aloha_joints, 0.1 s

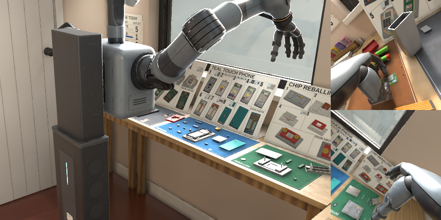R joints 51 132 -31 118 121 -62 18, 466 -421 437, 1 0 -100, 100 0 1, 96, tips 17 -13 122, 29 106 123, 6 107 125, -18 107 121. L joints 39 102 -91 90 61 -3 53, 459 648 7, 0 0 -100, -96 -29 0, 9, tips 17 -28 108, 25 -64 109, 6 -44 75, -13 -40 67. Torso joints 643. Base. Camera -720 -1128 667, 63 70 -32, 75 -66 3
[0.677, 1.778, -1.591, 1.569, 1.058, -0.044, 0.927, 0.09, 0.017, -0.028, 0.108, 0.025, -0.064, 0.109, 0.006, -0.044, 0.075, -0.013, -0.040, 0.067, 0.891, 2.311, -0.545, 2.051, 2.108, -1.075, 0.313, 1.00, 0.017, -0.013, 0.122, 0.029, 0.106, 0.123, 0.006, 0.107, 0.125, -0.018, 0.107, 0.121, 0.643, 0.000, 0.000, 0.000]

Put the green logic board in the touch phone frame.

[0.624, 1.769, -1.540, 1.557, 1.017, -0.038, 0.962, 0.10, 0.017, -0.029, 0.107, 0.025, -0.063, 0.109, 0.006, -0.044, 0.075, -0.013, -0.041, 0.066, 0.892, 2.312, -0.545, 2.052, 2.109, -1.074, 0.312, 1.00, 0.017, -0.013, 0.122, 0.029, 0.106, 0.124, 0.006, 0.107, 0.125, -0.018, 0.107, 0.121, 0.643, 0.000, 0.000, 0.000]
